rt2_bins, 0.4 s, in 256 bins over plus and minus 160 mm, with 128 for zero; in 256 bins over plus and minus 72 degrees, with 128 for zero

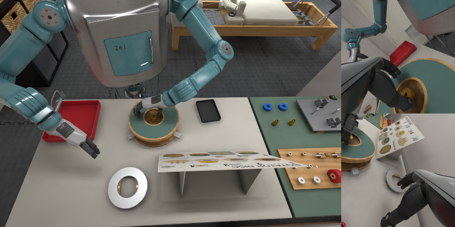R 443 -278 141, 0 0 -100, 82 57 0, 89, tips 15 -5 124, 21 99 125, 4 99 125. L 371 -18 98, -6 -21 -98, 31 92 -22, 71, tips 19 0 124, 23 -86 125, 6 -86 125. Base. Camera 789 -115 736, -50 25 -83, 40 92 3

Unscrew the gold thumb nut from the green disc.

0 128 128 128 128 128 128 19 128 128 128 128 128 128 128 128 128 130 132 131 128 128 128 99 125 134 128 128 138 128 128 137 128 128 128 128
